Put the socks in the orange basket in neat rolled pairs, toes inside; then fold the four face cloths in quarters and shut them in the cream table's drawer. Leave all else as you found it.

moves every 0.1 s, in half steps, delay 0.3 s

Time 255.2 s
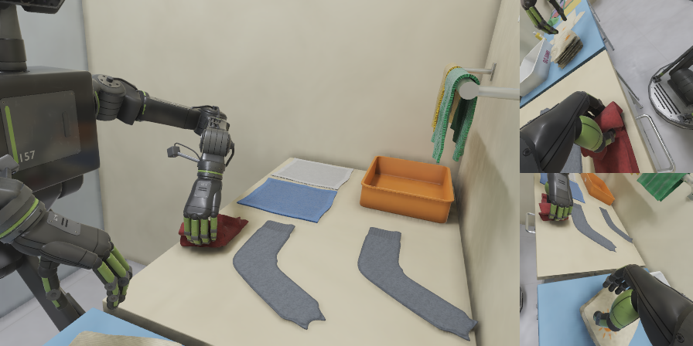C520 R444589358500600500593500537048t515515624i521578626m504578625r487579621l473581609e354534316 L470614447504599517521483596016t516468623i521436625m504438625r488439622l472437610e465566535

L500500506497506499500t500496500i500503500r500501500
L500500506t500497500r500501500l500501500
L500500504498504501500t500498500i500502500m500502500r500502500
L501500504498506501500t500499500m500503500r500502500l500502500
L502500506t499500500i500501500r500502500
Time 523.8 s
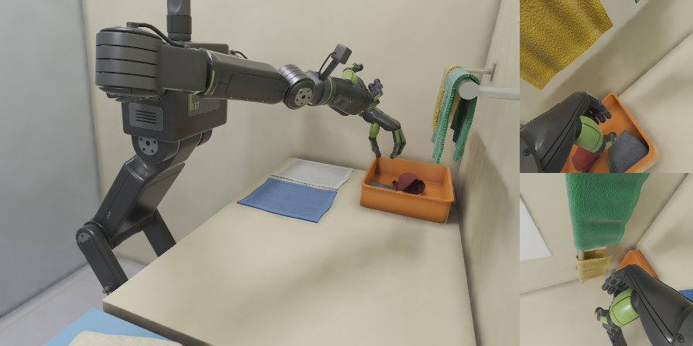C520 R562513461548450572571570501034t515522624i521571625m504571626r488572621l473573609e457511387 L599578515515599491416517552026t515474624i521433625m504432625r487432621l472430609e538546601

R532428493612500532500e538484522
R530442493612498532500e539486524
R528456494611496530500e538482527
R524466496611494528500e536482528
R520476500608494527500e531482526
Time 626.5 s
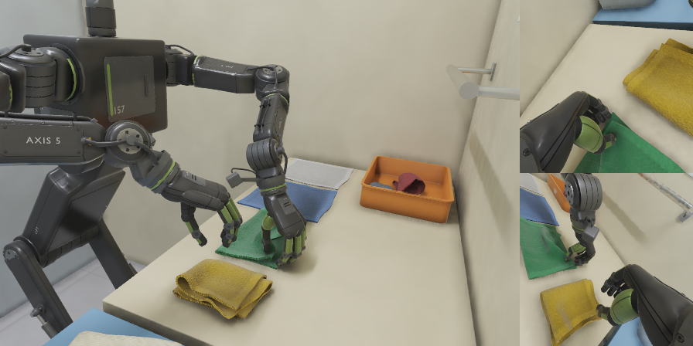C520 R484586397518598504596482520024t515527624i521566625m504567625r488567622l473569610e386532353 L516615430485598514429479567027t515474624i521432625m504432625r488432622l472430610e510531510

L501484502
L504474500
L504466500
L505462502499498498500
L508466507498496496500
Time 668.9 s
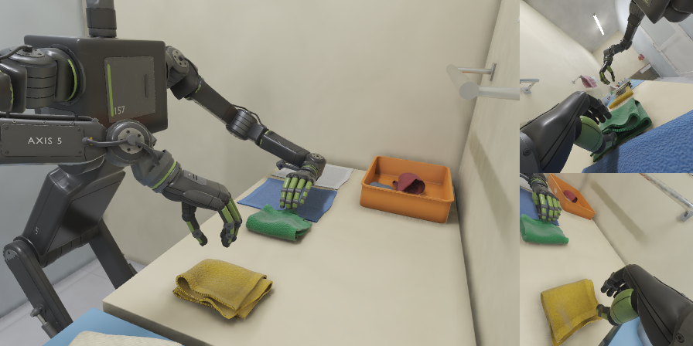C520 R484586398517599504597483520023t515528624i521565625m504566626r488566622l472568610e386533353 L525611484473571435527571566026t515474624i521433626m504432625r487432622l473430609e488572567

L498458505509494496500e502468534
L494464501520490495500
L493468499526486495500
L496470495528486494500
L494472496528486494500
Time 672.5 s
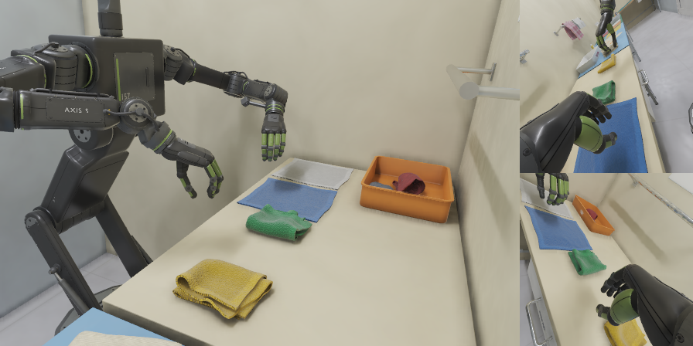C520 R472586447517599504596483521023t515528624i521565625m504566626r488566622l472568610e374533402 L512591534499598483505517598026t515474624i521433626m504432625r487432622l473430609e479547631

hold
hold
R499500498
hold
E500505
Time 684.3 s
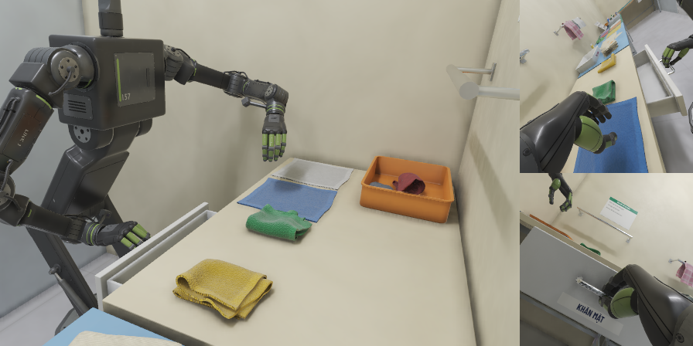C520 R430643477579561492558422476000t516543623i521552625m506546623r487545621l474554610e357584432 L512591536499598482505518598026t515474624i521433626m504432625r487432622l473430609e478547632

R452496519505500507500
R463496514
R472496510
R483496505504502500500
R486496504
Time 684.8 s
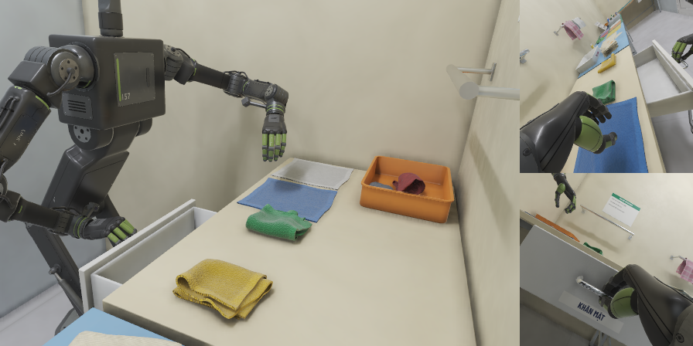C520 R419643482575566493563426475000t516543623i521552625m506546623r488545620l474554610e353583433 L512591536499598482505518598026t515474624i521433626m504432625r487432622l473430609e478547632

hold
hold
R486496504
R481496506503500501500
R474496509r501498499l496495499
R468496512503502503500
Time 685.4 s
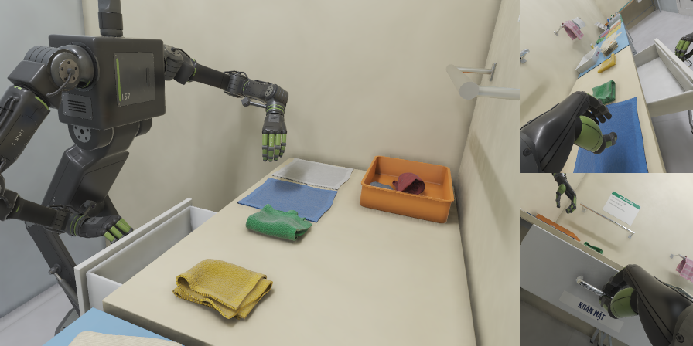C520 R418643482575566494563427474000t516543623i521552625m506546623r488545620l474554610e352583433 L512591536499598482505518598026t515474624i521433626m504432625r487432622l473430609e479547632

R466496513504502505500
R465496511
R465496511505502502500
R466496513505502502500
R465496511506502504500
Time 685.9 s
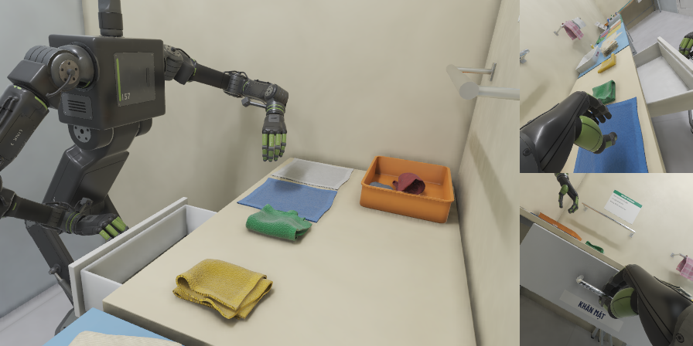C520 R413643485573569494565429474000t516543623i521552625m506546623r488545620l474554610e350583434 L512591536499598482505518598026t515474624i521433626m504432625r487432622l473430609e478547632

R467496510
R471496508503502503500
R476496506
Rr500499500l494495499
hold
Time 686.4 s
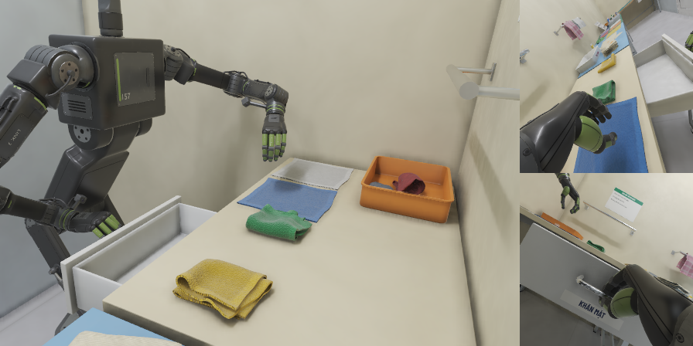C520 R407643487571571495567431473000t516543623i521552625m506546623r488545620l474554610e348582435 L512591536499598482505518598026t515474624i521433626m504432625r487432622l473430609e479547632

hold
R484496503504502500500r500498499
R478496505
R471496508505502502500
R465496511506502504500
R464496511506502504500
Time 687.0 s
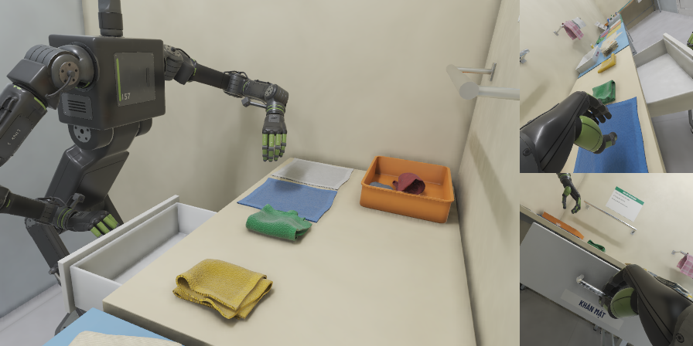C520 R405643488570571495568432472000t516543623i521552625m506546623r488545621l474554610e347582435 L512591536499598482505518598026t515474624i521433626m504432625r487432622l473430609e479547632

R464496511506502504500e493500503
R464496511
R465496511504502505500
R469496509
R475496507505502502500r501498499l493495499
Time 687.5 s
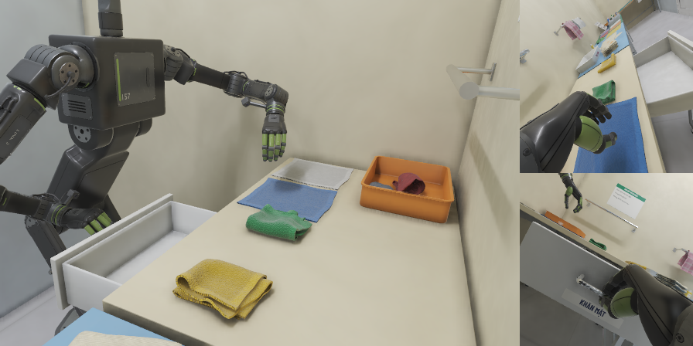C520 R400643490567574497570435471000t516543623i521552625m506546623r488545621l474554610e345582435 L512591536499598482505518598026t515474624i521433626m504432625r487432622l473430609e479547632

R480496504
hold
hold
hold
Rt502518492i499489496m499496498r500499500l499498499
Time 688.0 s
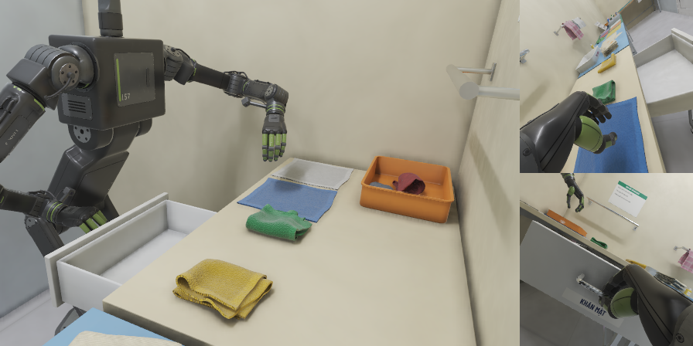C520 R396643492565576497572437471000t516543623i521552625m506546623r488545621l474554610e344582436 L512591536499598482505518598026t515474624i521433626m504432625r487432622l473430609e479547632

Rt500499500i500499500m500499500r500499500l500499500
Rt500498500i500502500m501502500r500502500l500502500
Rt500496500i500503499m501504500r500503499l502501499
Rt499490500i500509499m501516502r500515500l497515499
Rt498482501i500517499m500521501r499526501l496521498
Ri499520499m499517500r500522500l498514499
Rt499490501i500510500m498511500l500507499
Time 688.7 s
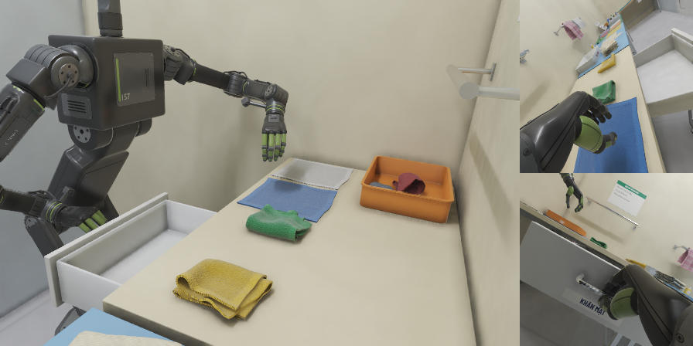C520 R395643492565576498572437470000t517539623i521557625m507551624r488549621l476558610e344582436 L512591536499598482505518598026t515474624i521433626m504432625r487432622l473430609e479547632

Ri500501500m498504500r500503500l500501500
Ri500497501
Rr500499500
Rm499501501l500499500
hold
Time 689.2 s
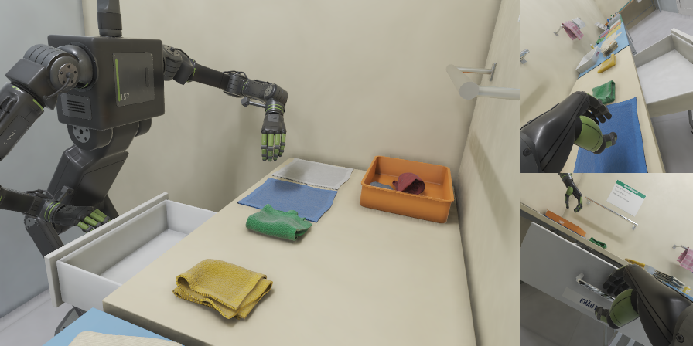C520 R394643492566575498571437469036t515522624i521575625m505572625r488574621l473576609e343582436 L512591536499598482505518598026t515474624i521433626m504432625r487432622l473430609e479547632

hold
Rm499501500
hold
R499498498
R497496499
R492492501m500502500
R487488506
R483484507m501500500
R482480508
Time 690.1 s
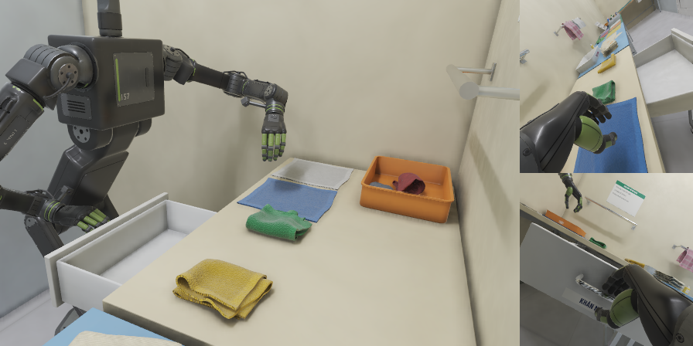C520 R394642492566575498571437469036t515521625i521573625m503572625r488573621l472575609e343581436 L512591536499598482505518598026t515474624i521433626m504432625r487432622l473430609e479547632

R483474507
R489468505
R495462498498502501500
R499452487496504500500
R505444476496504500500
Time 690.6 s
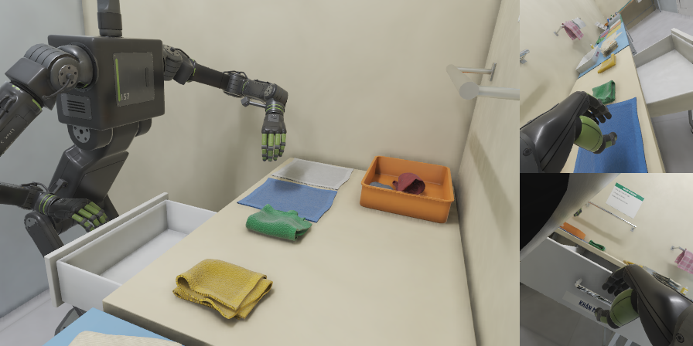C520 R390637494566575498571437469037t515521625i521573625m504573625r488573621l472575609e341580436 L512591536499598482505518598026t515474624i521433626m504432625r487432622l473430609e479547632

R512442467496504500500
R519450463494504501500
R525462463493504499500
R536474463495504498500
R547484462496504500500
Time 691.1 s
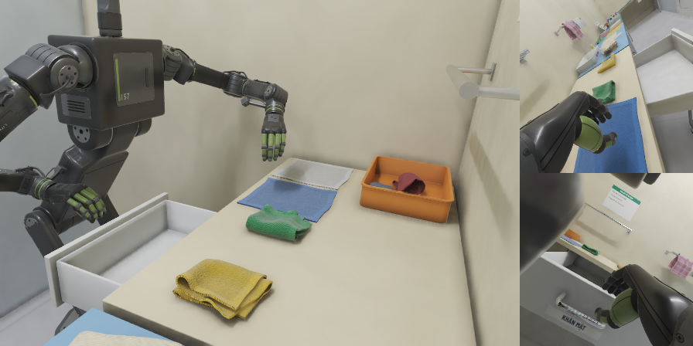C520 R391624488565576493571436469037t515521625i521573625m504573625r488573621l472575609e339573430 L512591536499598482505518598026t515474624i521433626m504432625r487432622l473430609e479547632

R559488461496504500500e525488476
R565490459496504500500
R570490456495504498500
R572490455495504498500
R573490457496504500500
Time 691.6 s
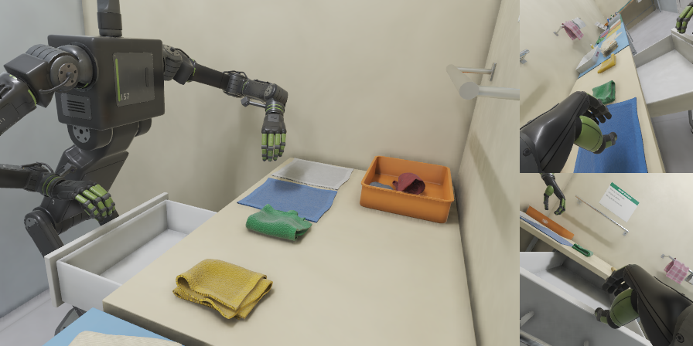C520 R405618477565575486570435470037t515521625i521573625m504573625r488573621l472575609e344566422 L512591536499598482505518598026t515474624i521433626m504432625r487432622l473430609e479547632

R571488458496504502500
R567486458497504503500
R565484459499504507500
R563482459500504511500
R563482459498504512500e528482479
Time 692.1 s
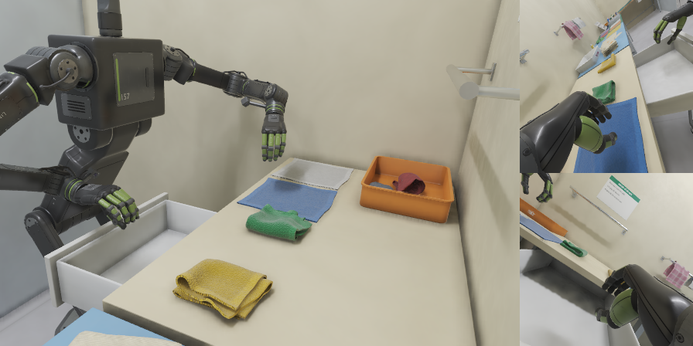C520 R425616465563575481569434470037t515521625i521573625m504573625r488573621l472575609e349563417 L512591535499598482505518598026t515474624i521433626m504432625r487432622l473430609e479547632

R563480459498504512500e531484480
R563478459500504511500
R563478459501504513500
R563476459503504516500
R562474458504500520500
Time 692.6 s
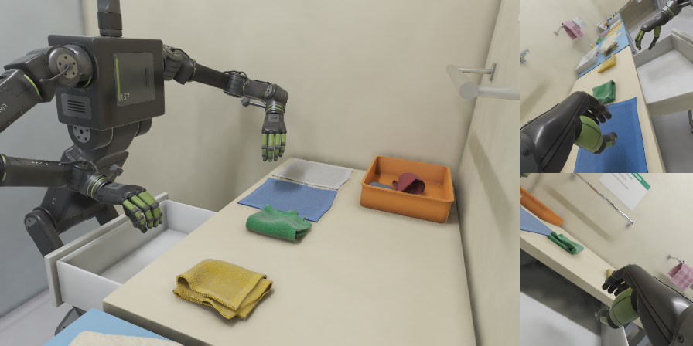C520 R442611454555581479575442468037t515521625i521573625m504573625r488573621l472575609e356559412 L512591535499598482505518598026t515474624i521433626m504432625r487432622l473430609e479547632

R564470457508498523500
R564468457511498526500
R563468459511496526500e540468482
R558470462511494526500
R552474464511490526500
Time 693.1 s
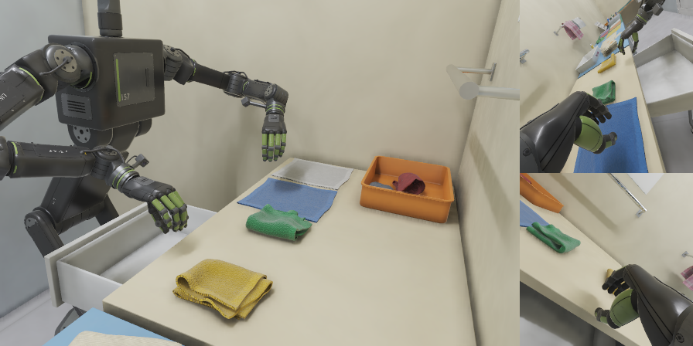C520 R459605443538591484585459466037t515521625i521573625m504573625r488573621l472575609e364553408 L512591535499598482505518598026t515474624i521433626m504432625r487432622l473430609e479547632

R547478467509484525500
R543482468505476522500
R537484471505472522500
R535484470505472522500
R534486472502470521500
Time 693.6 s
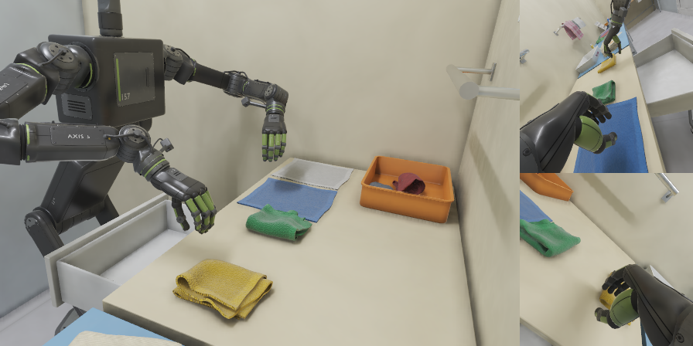C520 R473599433517598494595482476037t515521625i521573625m504573625r488573621l472575609e374546405 L512591535499598482505518598026t515474624i521433626m504432625r487432622l473430609e478547632

R531488476502470521500
R525492478504470518500
R521494482503468516500
R518496486500466511500e538492503
R518496486498464505500
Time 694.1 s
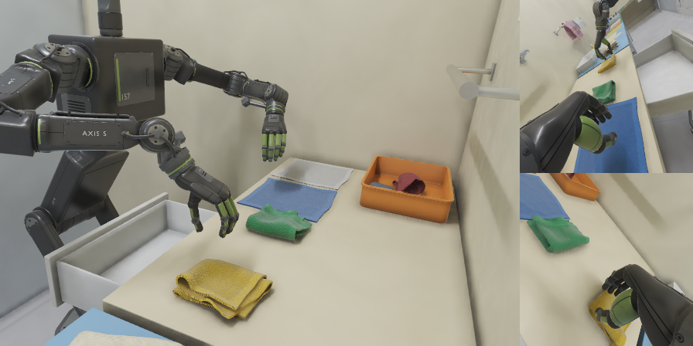C520 R482597426499600499600501502037t515521625i521573625m504573625r488573621l472575609e384542404 L512591535499598482505518598026t515474624i521433626m504432625r487432622l473430609e478547632

R517498484497464503500
R515498485499464503500
R515498485499464503500
R514498487496464502500
R512498488496464502500
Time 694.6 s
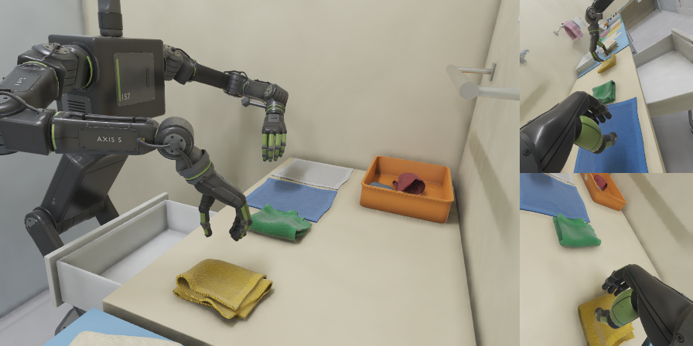C520 R487597421493600497594508534037t515521625i521573625m504573625r488573621l472575609e393541405 L512591535499598482505518598026t515474624i521433626m504432625r487432622l473430609e478547632

R510500489499464503500
R511500491499464503500
R509498492498466501500
R506498493498470501500
R502500495497474503500
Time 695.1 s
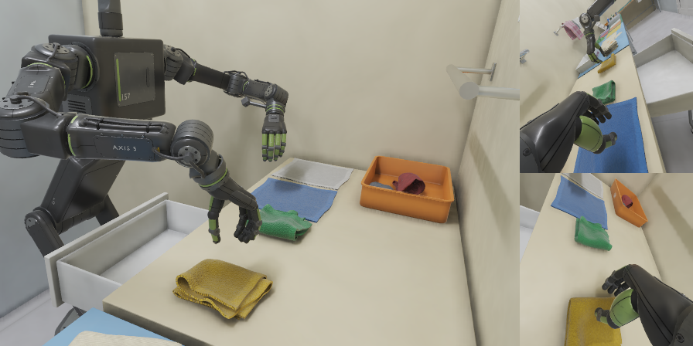C520 R491597418492599493577510563037t515521625i521573625m504573625r488573621l472575609e402543408 L512591535499598482505518598026t515474624i521433626m504432625r487432622l473430609e478547632

R503500497497476503500
R501502497498478501500
R499500498500480500500
R499500498498484501500
R500498500498488501500
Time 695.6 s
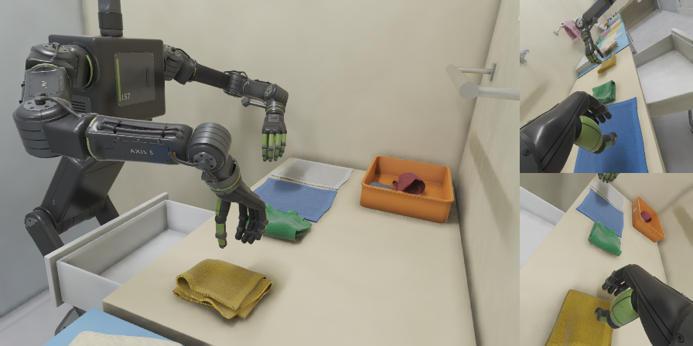C520 R492598416493599489559513579037t515521625i521573625m504573625r488573621l472575609e410543411 L512591535499598482505518598026t515474624i521433626m504432625r487432622l473430609e478547632

R497500499498490501500
R497500499500492500500
hold
R498498501500498500500
hold
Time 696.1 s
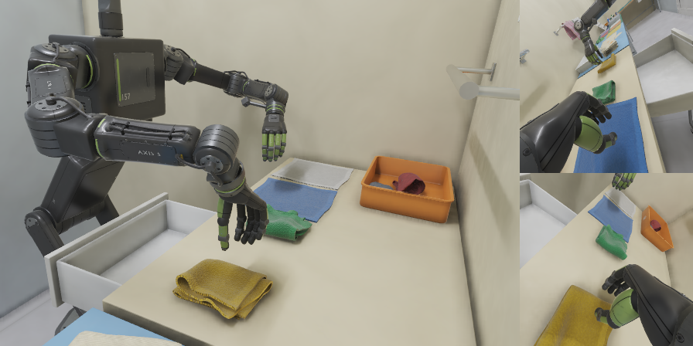C520 R492598416493599488550514585037t515521625i521573625m504573625r488573621l472575609e413543413 L512591535499598482505518598026t515474624i521433626m504432625r487432622l473430609e478547632

hold
R498500501t500499500i500501500r500501500l500501500 L498498496t500506500i500494500m500494500r500494500l500494500
L499498487
R498504501498498501500 L500498474502502499500t500504500
R499508503 L501498462504502498500
R499512503498498501500e508498503 L503498451504502500500
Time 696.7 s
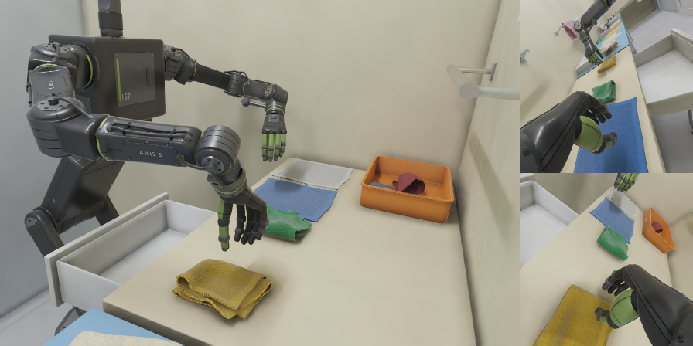C520 R492598416493599488549514586037t515521625i521573625m504573625r488573621l472575609e413543413 L512591535499598482505518598033t515477624i521430626m504429625r487429622l473427609e479547631

R499514503498498501500 L503496442506502499500
R499514503498498501500 L503496436
R498516505498498501500 L501496436504502498500
R498516505496498502500 L501498436506502499500
R500514504 L500498435506502499500
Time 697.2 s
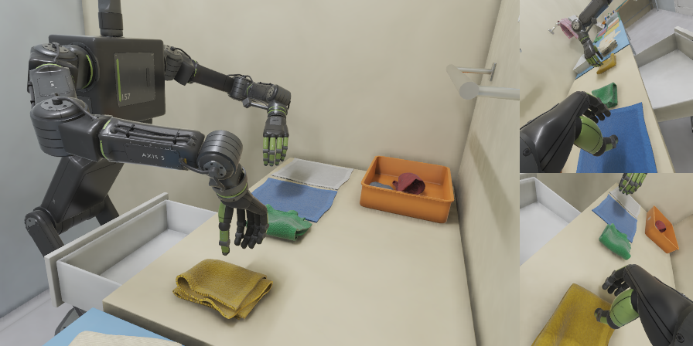C520 R493602416493599486547516587038t515520625i521573625m504573625r488574621l472576609e415544414 L513591522499599486507514599038t515479624i521427626m504426625r487426622l473424609e486550619

R499514503498498501500 L500496435504502498500
R499514503498498501500 L497498438506504498500
R499514503498498501500 L497500438506504498500
R499514503498498501500 L496500436506504499500
R497514503498498501500 L496502436506506499500e515488424
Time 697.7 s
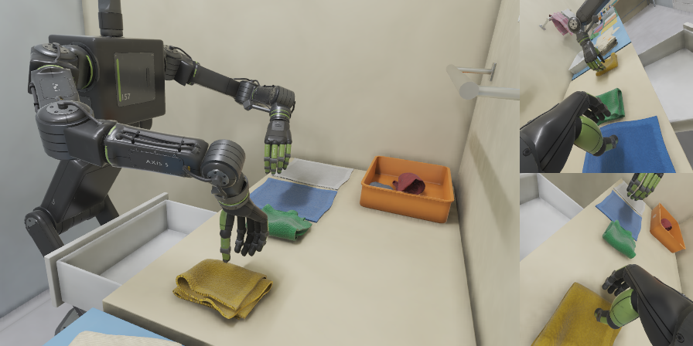C520 R493606417492598484545518587038t515520625i521573625m504573625r488574621l472576609e416545415 L514591505499600491509509599038t515479624i521427626m504426625r487426622l473424609e493552601

R497514503498498501500 L495504434506506498500
R498514501 L496506436507506497500
R498514501 L494508437508506499500
R499514503 L495508439506504499500
R499514503 L493508440506504498500
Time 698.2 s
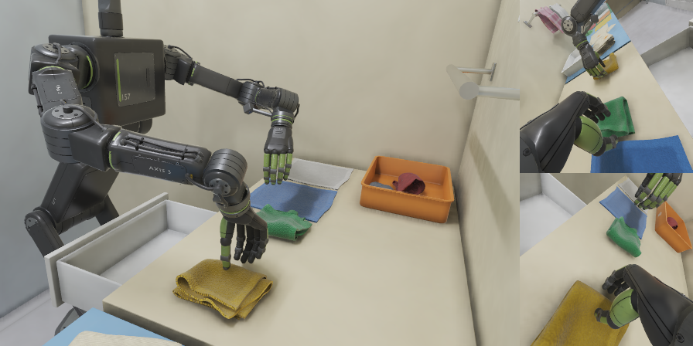C520 R493611417491598483544520588038t515520625i521573625m504573625r488574621l472576609e417547416 L513592487500600498514502599038t515479624i521427626m504426625r487426622l473424609e496550581

R499510503 L493508449506504498500
R497508503 L493506459504504498500
R497504503 L498504475
R497502503 L498502486501502497500
hold
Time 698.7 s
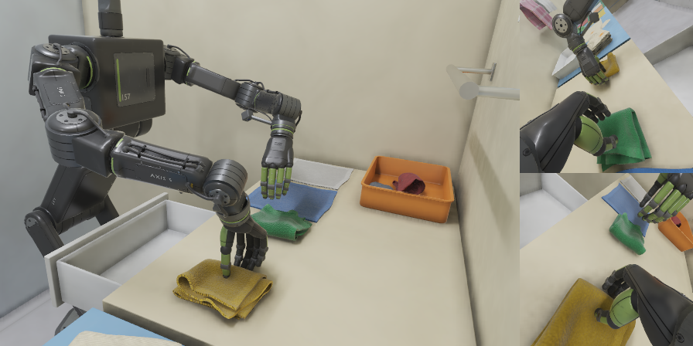C520 R493615417491598483544519588038t515520624i521573625m504573625r488574621l472576609e418549417 L512595473500600504518496598038t515479624i521427626m504426625r487426622l473424609e495548565

R499500503 L498498501500500500500
hold
hold
R497500499494500502500t500505500i500495500m500495500r500496500l500495500
R494500496489500505500
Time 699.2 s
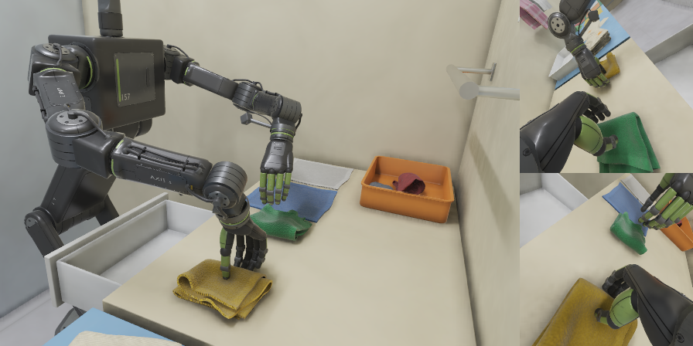C520 R493616417491598482544520588038t515520624i521573625m504573625r488574621l472576609e418549417 L512596468501600506520494598038t515479624i521427626m504426625r487426622l473424609e493548559

R493500494487500506500t500505500i500495500m500495500r500495500l500495500
R494500496488500507500t500505500i500495500m500495500r500496500l500495500
R494500496488500507500t500504500i500495500m500495500r500496500l500495500
R495500498487500506500t500504500i500495500m500495500r500496500l500495500
R497500497489500505500t500505500i500495500m500494500r500496500l500495500
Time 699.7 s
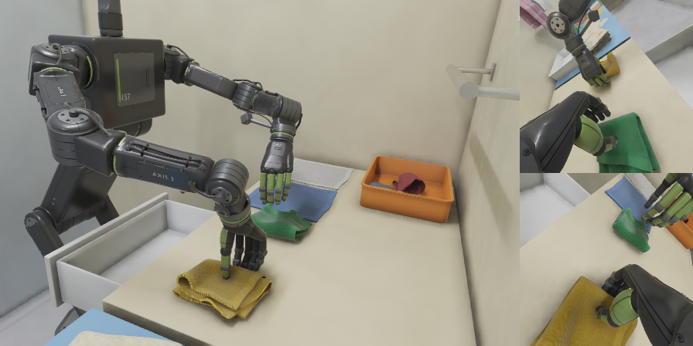C520 R492616416489597477543526586028t515525624i521568625m504568625r488570621l472571609e418548417 L512596468501600505520494598038t515479624i521427626m504426625r487426622l473424609e493548559

Rt500505500i500495500m500494500r500496500l500495500
R496500502496500502500t500506500i500495500m500494500r500496500l500495500
Rt500508499i500494500m500493499r500496500l500495500
Rt500503499i500494500m500493499r500495500l500495500
R498498501i500493499m500493499r500495500l500495500
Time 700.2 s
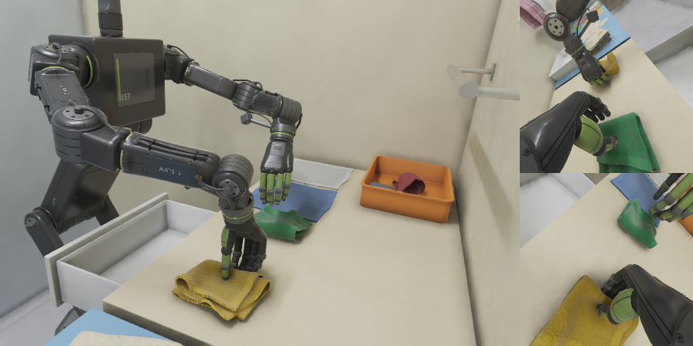C520 R492616414484594468541535584018t515528625i521562626m504561626r488563621l472562609e420547418 L512596468501600505520495598038t515479624i521427626m504426625r487426622l473424609e493548559

Ri500492499m500493499r500495500l500495500
Ri500493499m500493499r500495500l500495500
Ri500493498m500493499r500495500l501495500
Rt500510498i500496498m500497498r500493500
Rt501518496i499493497m500496497
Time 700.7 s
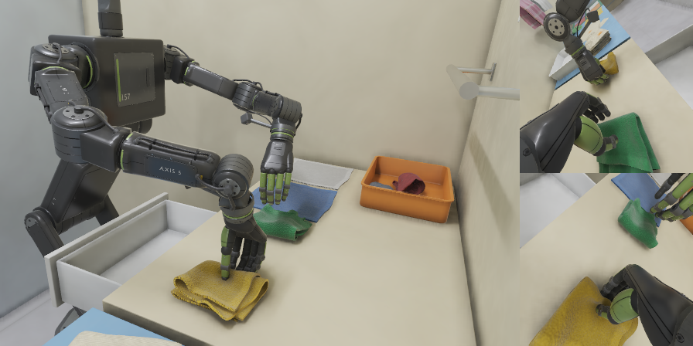C520 R492616414484593467541536584011t515527625i521554626m504553626r488556622l472554609e420547418 L512596468501600505520494598038t515479624i521427626m504426625r487426622l473424609e493548559

Rt502524494i499490497m501495497l500499500
Rt502524493i499489496m501494497
hold
Rt502523493i498489496m500493497
hold
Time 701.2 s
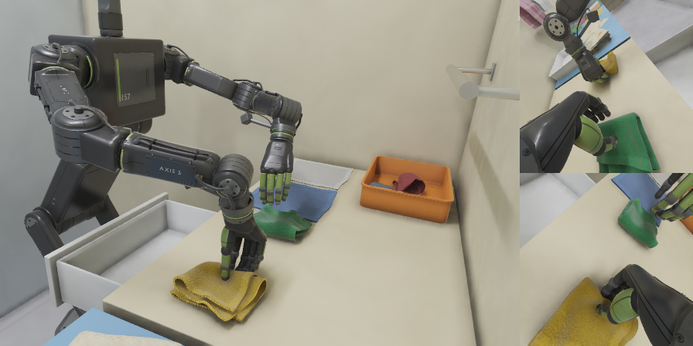C520 R492616414484593467541536583007t515529625i521552626m504551626r488548622l473549609e420547418 L512596468501600505520494598038t515479624i521427626m504426625r487426622l473424609e493548559

R496494502502500499500
R496488500t502524492i499489495m501492496
R496480495504500498500
R495472493507500497500
R492464492509500496500
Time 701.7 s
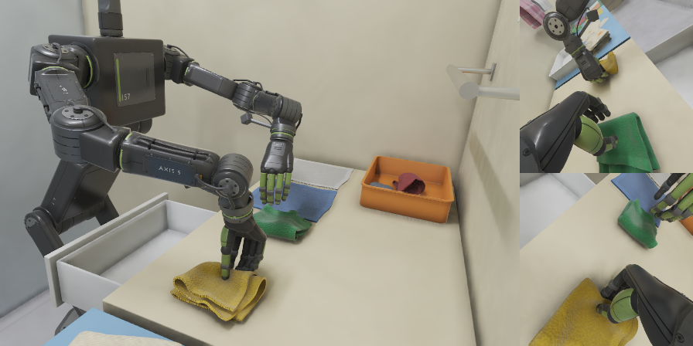C520 R491615414484593468541536584006t515529625i521550626m503550626r488548622l473549609e419547418 L512596468501600505520494598038t515479624i521427626m504426625r487426622l473424609e493548559

R490458491508500494500e492480486
R490456491507502495500t502523493
R491456495507500497500
R488458498509500496500
R486456497507500497500m501492496
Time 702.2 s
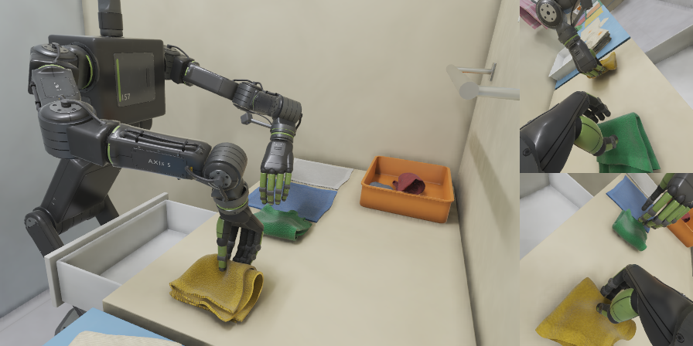C520 R490606411488596474543528586006t515530625i523551626m504551626r488548622l473549609e415543414 L512596468501600505520494598038t515479624i521427626m504426625r487426622l473424609e493548559

R482456499507500497500
R481458502507500497500
R480462504507500497500
R481462506507500497500
R480464509506500498500
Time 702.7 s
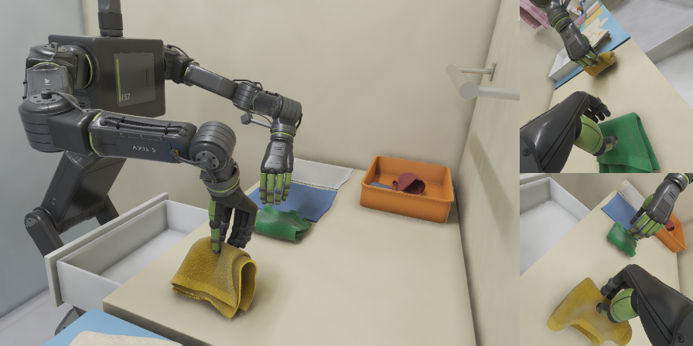C520 R486596410491598481543521588006t515531625i523551626m504551627r488548622l473549609e410540411 L512596468501600505520494598038t515479624i521427626m504426625r487426622l473424609e493548559

R477466512504500498500
R471470515
R470472515502500499500
R471476515504500498500
R477482512
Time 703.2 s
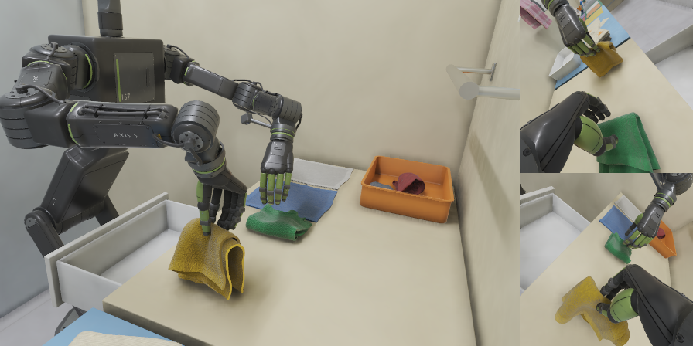C520 R481587412493599486544516589006t515531625i523551626m504551627r488548622l473549609e403538407 L512596468501600505520494598038t515479624i521427626m504426625r487426622l473424609e493548559

R484488509
R490492507
hold
hold
hold
